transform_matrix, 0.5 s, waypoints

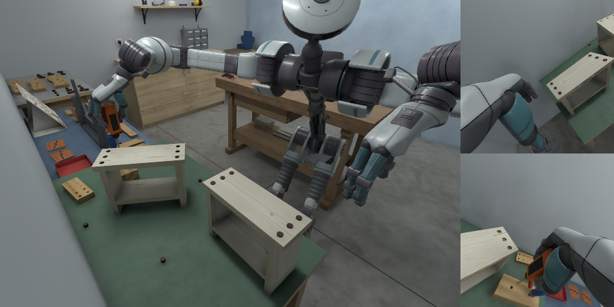R 705 -486 282, 5 -7 -100, 96 -27 6, 36, tips 8 32 151, 31 84 154, 7 92 155. L 565 339 335, 0 -1 -100, -97 25 0, 100, tips 21 3 153, 30 -118 155, 6 -118 154. Base. Camera 1047 360 646, -65 -54 -53, -64 77 0
right matrix: 0.272 0.961 0.047 0.705 0.961 -0.268 -0.072 -0.486 -0.056 0.064 -0.996 0.282; gripper: 0.036; thumb: 0.008 0.032 0.151; index: 0.031 0.084 0.154; middle: 0.007 0.092 0.155
left matrix: -0.251 -0.968 -0.002 0.565 -0.968 0.252 -0.009 0.339 0.010 0.000 -1.000 0.335; gripper: 0.100; thumb: 0.021 0.003 0.153; index: 0.030 -0.118 0.155; middle: 0.006 -0.118 0.154
base: 0.000 0.000 0.000

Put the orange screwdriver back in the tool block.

right matrix: 0.305 0.951 0.045 0.707 0.950 -0.301 -0.082 -0.491 -0.064 0.068 -0.996 0.243; gripper: 0.021; thumb: 0.011 0.053 0.146; index: 0.030 0.074 0.151; middle: 0.007 0.082 0.153
left matrix: -0.251 -0.968 -0.002 0.565 -0.968 0.251 -0.010 0.339 0.010 0.000 -1.000 0.334; thumb: 0.021 0.002 0.153
